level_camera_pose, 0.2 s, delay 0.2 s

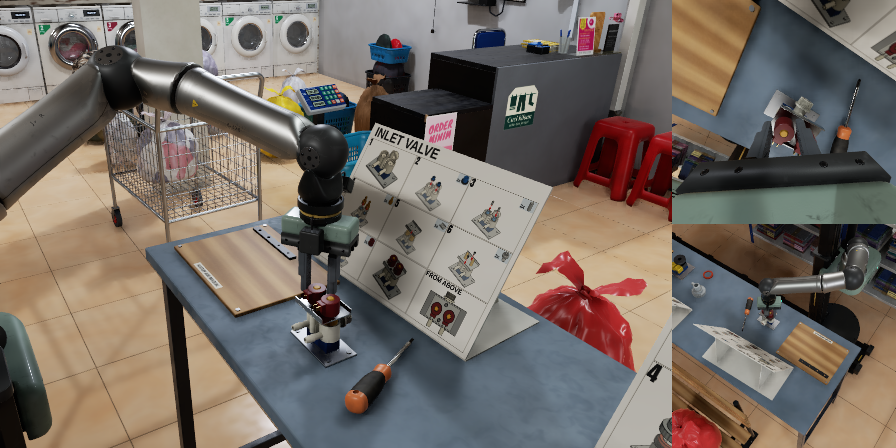R -13 492 814, 0 100 0, 94 0 -34, 34. Base. Camera 582, 1 43 90, 100 -3 0
R497623453500600500594500466034 B500500500

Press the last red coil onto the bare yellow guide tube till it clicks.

R495608452506600501594495466034
